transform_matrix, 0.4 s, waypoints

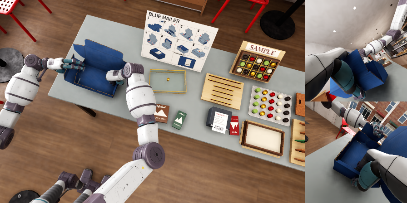R 752 -81 831, -1 7 -100, -2 100 7, 4, tips 23 36 152, 31 60 154, 6 60 154. L 735 133 916, 20 -81 -55, -13 53 -84, 105, tips 22 5 153, 29 -121 155, 6 -121 155. Base. Camera 377 -411 1936, 29 6 -96, 29 -96 2
right matrix: -1.000 -0.016 -0.005 0.752 -0.017 0.997 0.070 -0.081 0.004 0.070 -0.998 0.831; gripper: 0.004; thumb: 0.023 0.036 0.152; index: 0.031 0.060 0.154; middle: 0.006 0.060 0.154
left matrix: -0.972 -0.131 0.195 0.735 -0.235 0.533 -0.813 0.133 0.003 -0.836 -0.549 0.916; gripper: 0.105; thumb: 0.022 0.005 0.153; index: 0.029 -0.121 0.155; middle: 0.006 -0.121 0.155
base: 0.000 0.000 0.000

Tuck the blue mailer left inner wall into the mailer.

right matrix: -1.000 -0.014 -0.005 0.752 -0.014 0.998 0.068 -0.079 0.004 0.068 -0.998 0.829; gripper: 0.000; thumb: 0.029 0.065 0.142; index: 0.030 0.050 0.151; middle: 0.007 0.051 0.149
left matrix: -0.971 -0.169 0.170 0.735 -0.240 0.687 -0.686 0.164 -0.001 -0.707 -0.708 0.893; gripper: 0.102; thumb: 0.022 0.002 0.154; index: 0.030 -0.120 0.155; middle: 0.006 -0.120 0.155
